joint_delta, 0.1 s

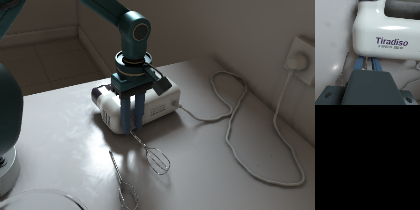R joints -4 33 97 -3 49 -94, 311 -26 43, 1 -3 -100, 99 16 0, 20. Camera 85 -486 534, 40 65 -64, 88 -46 9

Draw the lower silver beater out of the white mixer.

R494521518498460507500
